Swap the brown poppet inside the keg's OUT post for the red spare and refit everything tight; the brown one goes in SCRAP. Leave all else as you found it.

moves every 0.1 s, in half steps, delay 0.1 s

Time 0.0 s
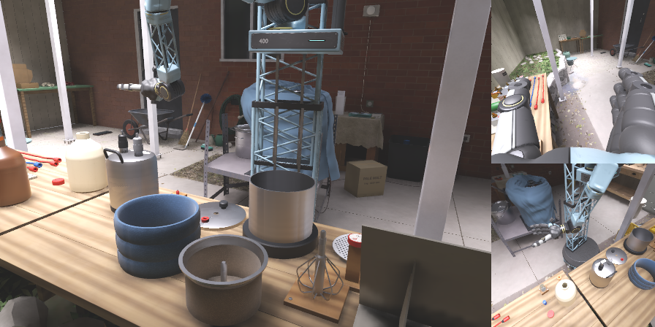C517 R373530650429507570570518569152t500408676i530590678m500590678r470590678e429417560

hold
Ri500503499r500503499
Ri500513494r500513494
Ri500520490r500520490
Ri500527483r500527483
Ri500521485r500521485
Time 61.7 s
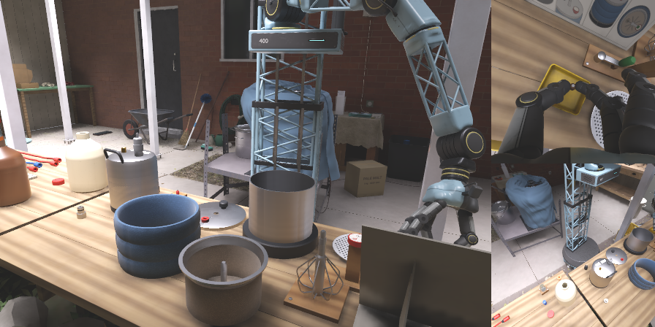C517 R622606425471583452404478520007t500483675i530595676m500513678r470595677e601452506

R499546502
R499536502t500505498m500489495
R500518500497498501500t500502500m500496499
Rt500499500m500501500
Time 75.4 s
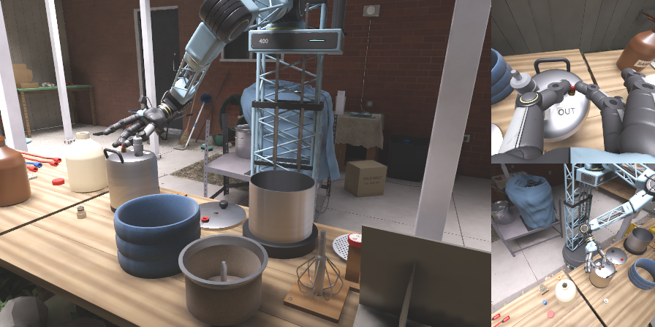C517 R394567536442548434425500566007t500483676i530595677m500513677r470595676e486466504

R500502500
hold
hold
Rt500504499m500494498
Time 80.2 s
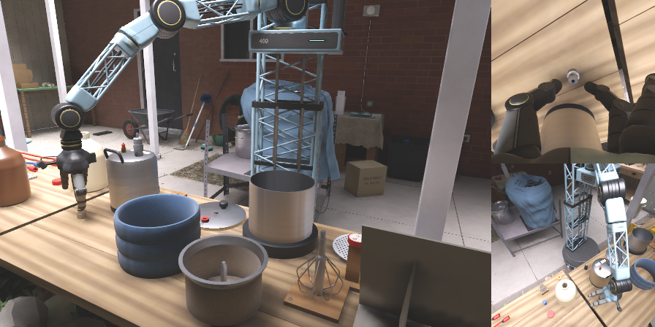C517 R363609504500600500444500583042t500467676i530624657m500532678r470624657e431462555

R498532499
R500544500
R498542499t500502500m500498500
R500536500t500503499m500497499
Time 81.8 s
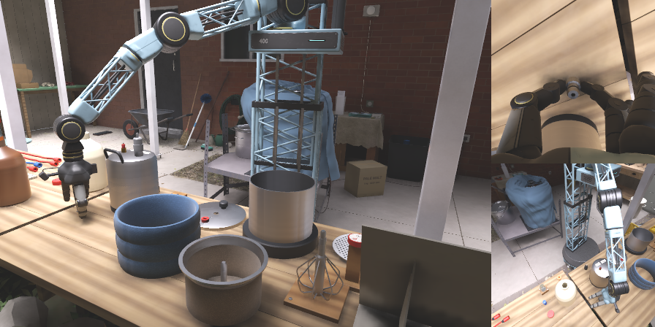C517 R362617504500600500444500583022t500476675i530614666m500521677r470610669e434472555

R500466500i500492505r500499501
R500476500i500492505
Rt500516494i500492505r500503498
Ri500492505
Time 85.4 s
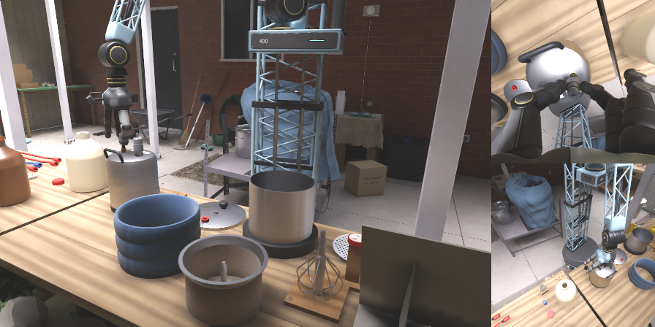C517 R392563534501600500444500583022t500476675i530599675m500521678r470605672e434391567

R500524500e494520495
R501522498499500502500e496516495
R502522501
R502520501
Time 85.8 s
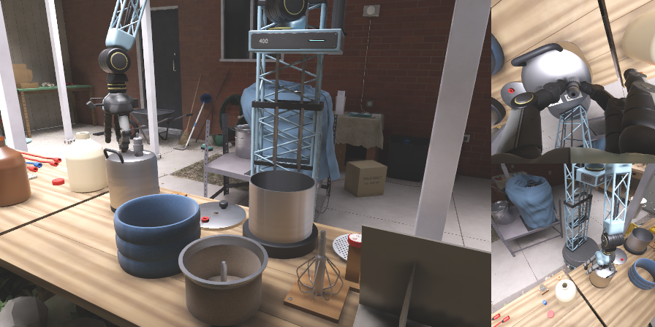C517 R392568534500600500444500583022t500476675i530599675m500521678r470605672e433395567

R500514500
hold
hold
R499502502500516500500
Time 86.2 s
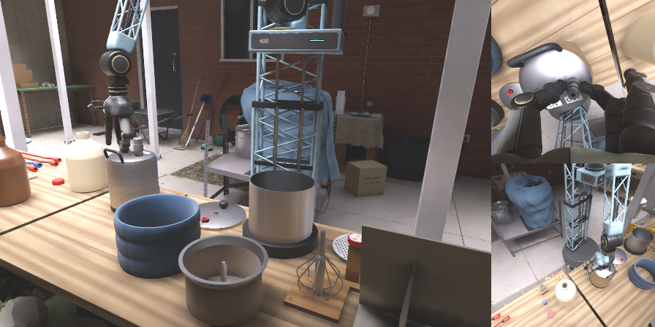C517 R392569534500600500444500583022t500476675i530599675m500521677r470605672e432397566

R499498502500538500500
R499498502500570500500
R499500502500598500500
R500500500500614500500e523500455
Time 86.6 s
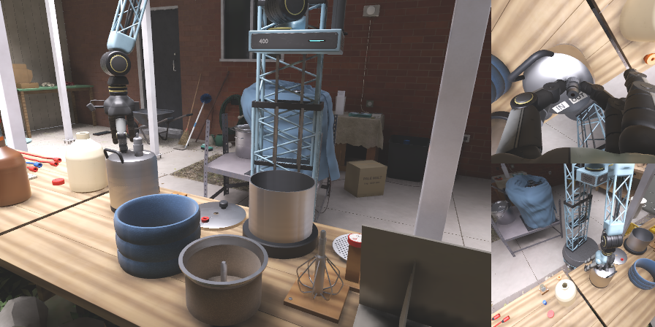C517 R392569534500600500476500597022t500476675i530599675m500521677r470605672e434396563

R500500500500616500500
R500500500500616500500
R500500500502616501500e527504451
R501500498502616501500
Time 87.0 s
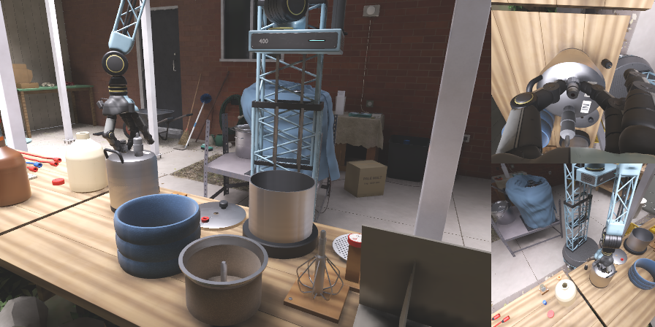C517 R392569534500600499556500583022t500476675i530599675m500521677r470605672e439396554

R501500498502610501500t500512496m500482493r500502499
R501500498500584500500t500504499m500494498r500501500e533510449
R501500498500554500500t500499500m500500501e530512455
R502500501500526500500m500501500r500499501
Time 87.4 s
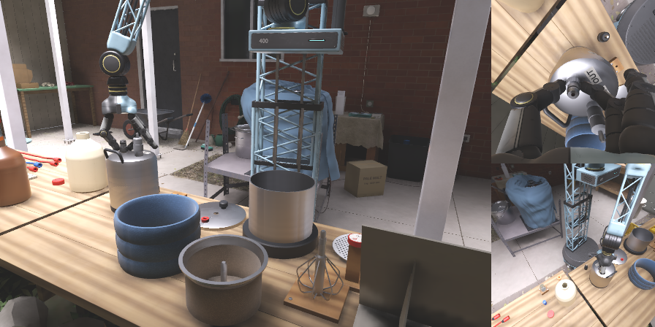C517 R392569533500600500596500527024t500476676i530599675m500522678r470606671e445398544

Rt500499500
R500500500m500500499
Rt500497500m500502500
Rt500496500m500504500
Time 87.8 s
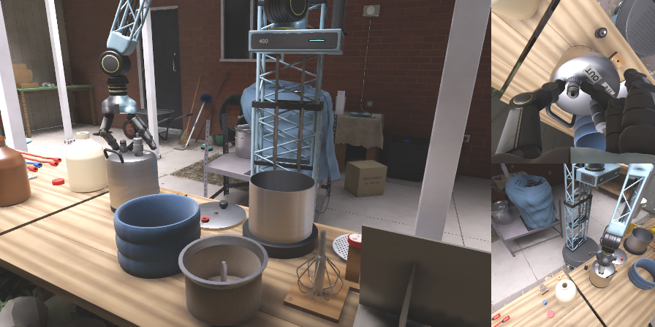C517 R392569533500600500598500520028t500473676i530599675m500524678r470605672e447399540

hold
R502500501500498500500i500511494r500508494
R502500501500484500500i500518488r500514490e507502490
R502500501500464500500i500517488r500515489e508502488
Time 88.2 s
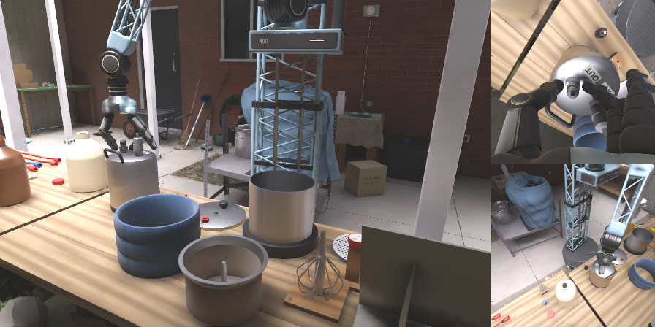C517 R392569533500600500598500522034t500470676i530605672m500527678r470609670e447399540

R502500501500430500500i500508494r500511491
R499500502500402500500i500507494r500507494
R497500505500388500500i500507495m500501500
R499500502500384500500r500505496
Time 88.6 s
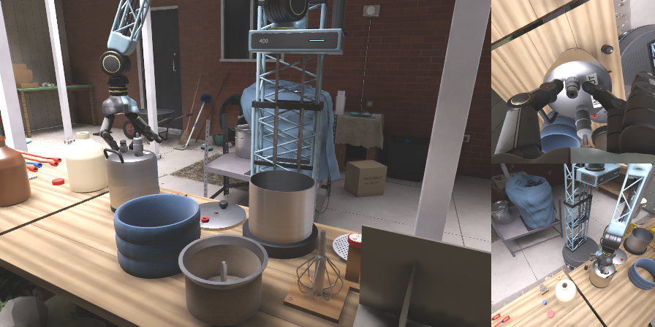C517 R392569534500600500572500570034t500470676i530614666m500527678r470621660e446398542

R500500500500384500500r500502498
R498498499498386499500t500502500i500509492m500499500
R497498501498386499500t500505500i500508493m500495500e467496555
R497498501500390500500
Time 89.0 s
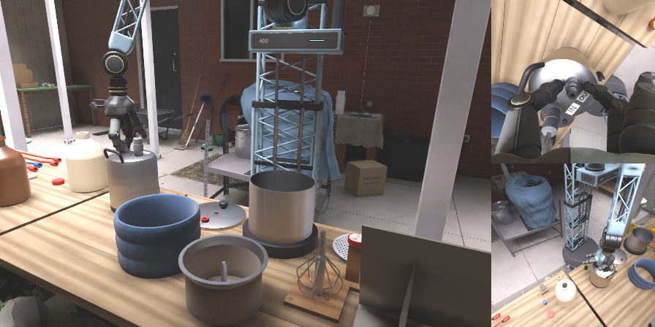C517 R392569534500600500497500600034t500471676i530619662m500528678r470622659e441397551

R500500500500416500500t500501500m500499500r500503497
R500500500500448500500t500503499i500502498m500496499r500502498
R502500501498490499500t500507498i500498501m500491497r500499501
R501500503500528500500t500511496i500494505m500485494r500495504
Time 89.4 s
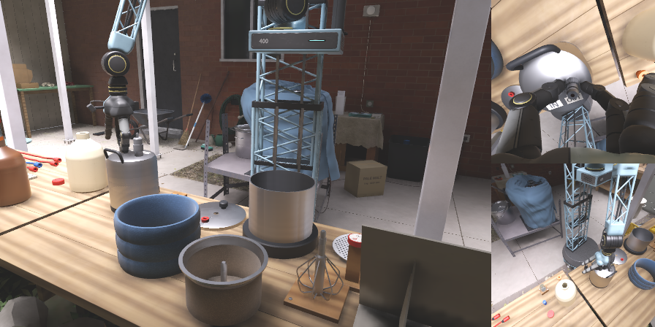C517 R392569534500600500448500585026t500474676i530621661m500522677r470621661e436396558

R502500501500570500500i500493506m500486495r500493506e512502477
R502500501500600500500t500512496i500494505m500486495r500492506
R502498501500614500500i500495504r500492506
R503498499500616500500i500495503r500493505
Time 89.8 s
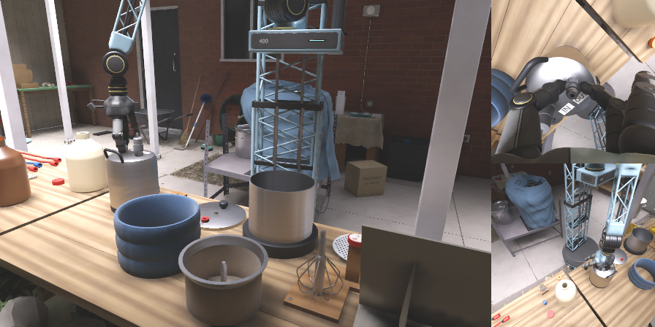C517 R392569534500600500497500600024t500474675i530612667m500521677r470613667e439397555

R503500499500616500500i500497502e529506452
R503498499502614501500i500498501m500485495r500498501
R503498499502614501500i500496503e533510449
R504500497502610501500t500509498i500497502m500489497
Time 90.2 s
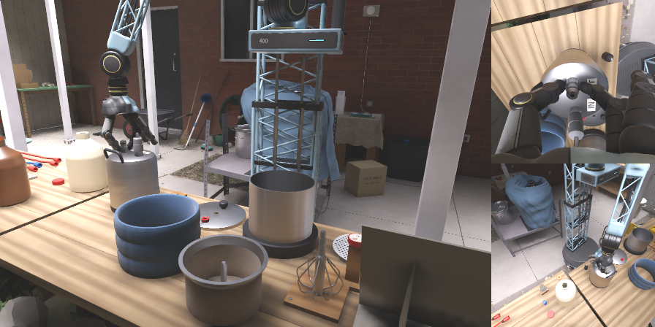C517 R392569534500600500572500569024t500475675i530608670m500521677r470607671e445398544

R503500499500586500500t500503499i500501500m500496499e534516450
R501500498500552500500t500499500m500500499e538520448
R501500498500510500500i500503498m500501500e527514464
R501500498500472500500t500499500
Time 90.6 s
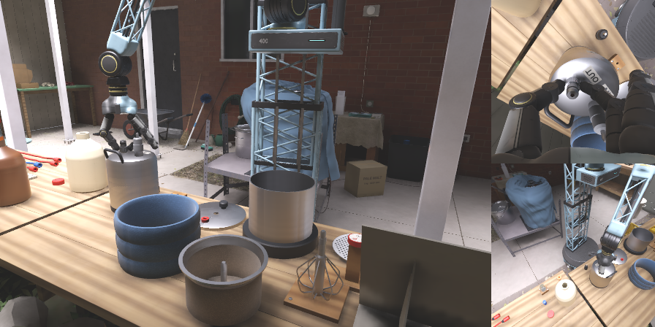C517 R392569533500600500597500523026t500473676i530607671m500523677r470608670e452401534

R499500502500432500500m500501500
R498500504500404500500t500498500m500502500
R499498502500390500500
R500498500500386500500
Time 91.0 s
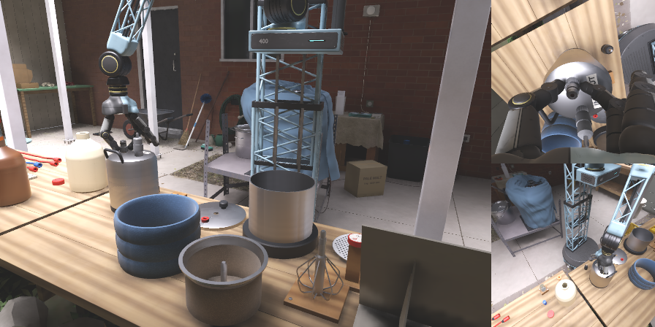C517 R392570534500600500573500569029t500472676i530609670m500524677r470608670e450400536

R500500500500386500500i500505496m500501500r500505496
R499500502498386499500t500501500i500516487m500501501r500517487
R499500502499386497500t500504500m500498501e465490556
R496498503500388500500t500503499i500509492m500497499r500509492
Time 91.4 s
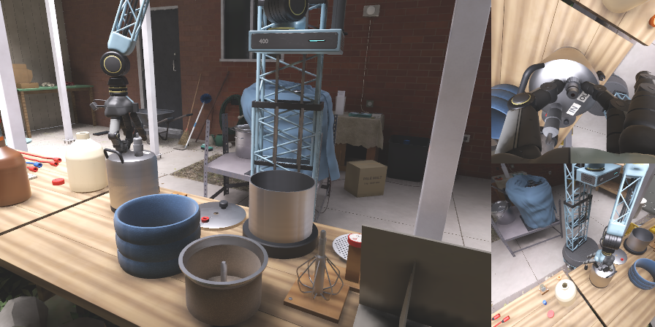C517 R392569534500600500499500600031t500471676i530618663m500526678r470618662e444398546

R497500501500412500500t500501500i500504496m500499500r500503497
R500500500498444499500m500499500
R502500501498486499500t500505499i500499501m500494499r500499501
R499498502500524500500t500509497i500495505m500487496r500493506
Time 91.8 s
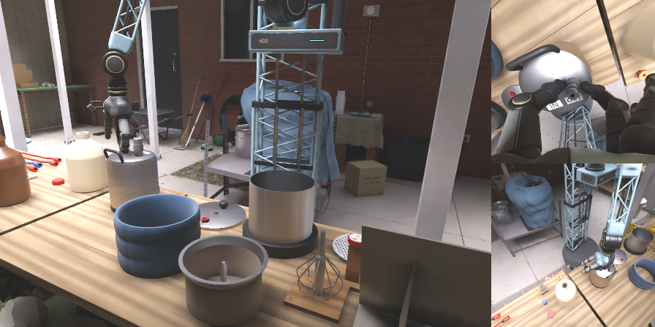C517 R392570534500600500446500584028t500473676i530624657m500523678r470624657e439397554

R503500499500566500500t500512496i500493506m500484494
R503500499500598500500i500492506m500486495r500492506
R503498499500612500500t500511497i500492506m500485495r500492506e527506455
R501498498502616501500t500511497i500492506r500492506
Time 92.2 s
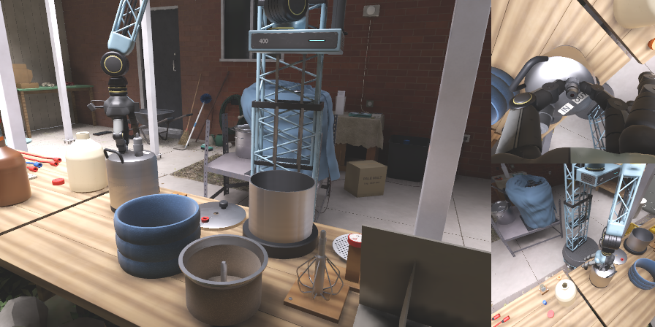C517 R392570534500600500495500600023t500474675i530616664m500520677r470616664e441397549

R501498498502616501500i500492505r500492505
R501498498502614501500i500492505r500492505e531512453
R501500498500612500500t500509497i500492505m500486495r500492505
R500500500499608502500t500507498i500493504m500489496r500493504
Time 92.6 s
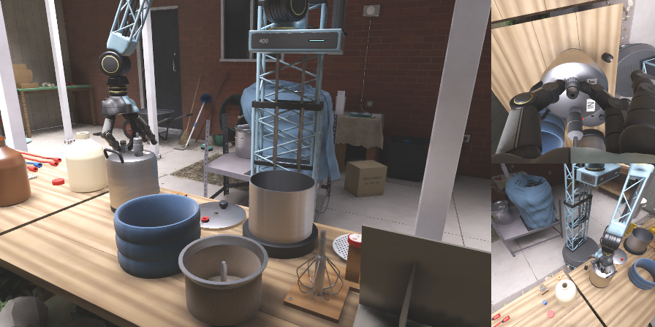C517 R392570534500600500577500563023t500475675i530606671m500521677r470605672e449400537

R501498498501588503500t500503499i500499500m500495498r500499500
R501498498502560501500t500499500i500505497m500499500r500505497
R501500498500530500500m500501500
R500500500500510500500t500499500
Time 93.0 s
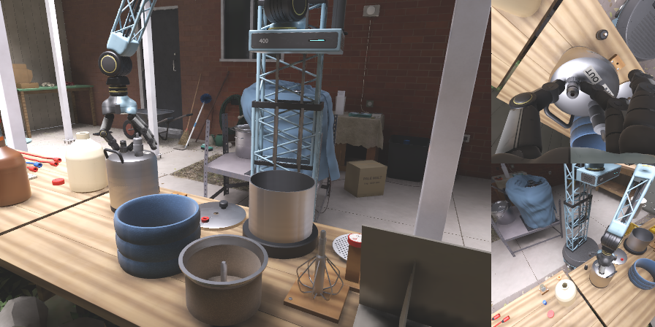C517 R392570533500600500597500522025t500474676i530606671m500522678r470605671e454402531

Rm500501500
Rt500498500m500502500
Rt500496500m500503500
Rt500497500
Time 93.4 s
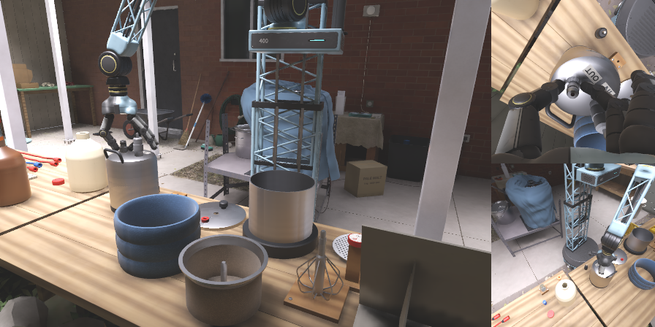C517 R392570533500600500598500521029t500472676i530608670m500524678r470607670e454403531

Ri500508494m500503500r500508494
R502500501500486500500i500512491r500513491
R502500501500470500500i500513491r500513490
R499498502500440500500i500509493m500501500r500509493
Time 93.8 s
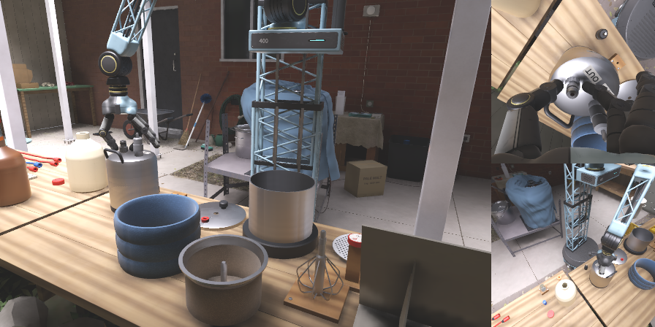C517 R392570533500600500596500527034t500470676i530616663m500527678r470617663e454402531

R499500502500410500500i500505496r500505495
R499500502500392500500i500503498
R499500502498386499500r500502498
R500498500499386497500
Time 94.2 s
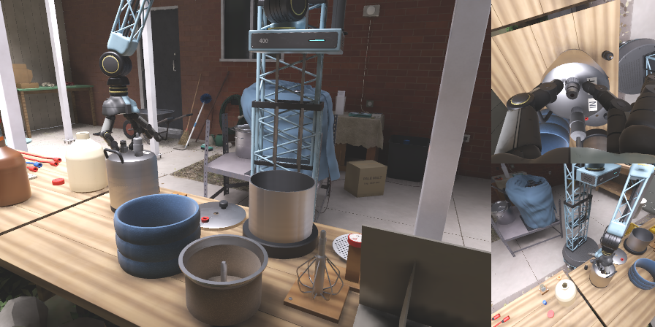C517 R392570534500600500552500586035t500470676i530624657m500528678r470623658e447399540

R499498502501386498500t500501500e466488553
R500500500500386500500t500504500m500496500
R497500501498386499500t500505500i500502498m500495500
R497500501498408499500
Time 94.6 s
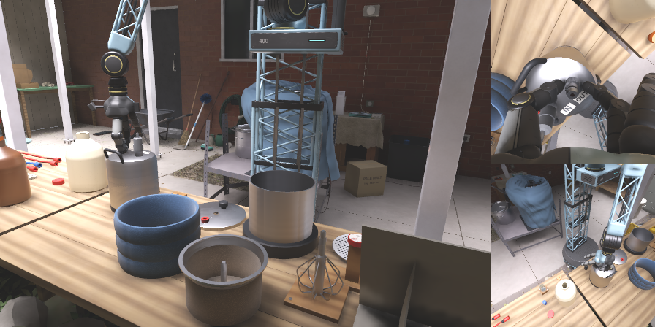C517 R392570534500600500482500598031t500472676i530623659m500526678r470624657e442397548

R498498499498438499500t500503499i500501499m500496499r500499501
R502498501500478500500t500506498i500499501m500492497r500495505
R501500503500516500500t500510497i500495504m500486495r500493506
R502500501500558500500t500511496i500492506m500486495r500493506
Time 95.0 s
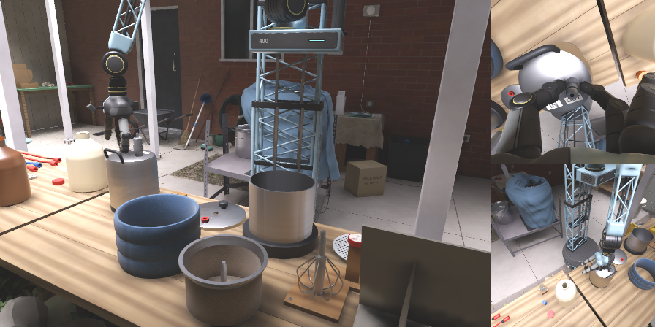C517 R392569534500600500448500586025t500473676i530621660m500522677r470622659e439397554

R502500501500592500500t500512496i500491507m500485495r500492506
R504500500500610500500i500492506r500492506
R503498499500616500500i500492505r500492506
R503498499502616501500i500495503r500492505e532510451
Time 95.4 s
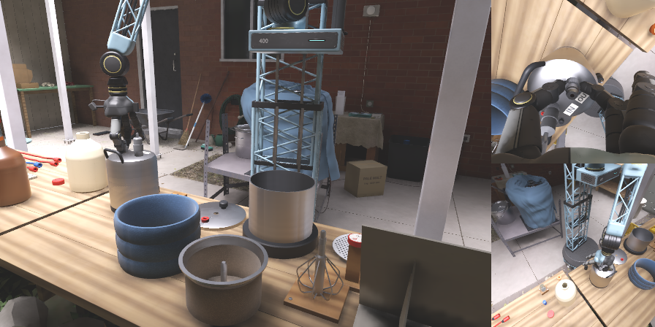C517 R392570534500600500512500599024t500474675i530611668m500521677r470613667e443398547

R503500499502616501500i500496503r500492505
R503500499502614501500i500494503
R503498499500610500500i500496502m500486495r500494503
R502498496500592500500t500505499i500502499m500493498r500499500
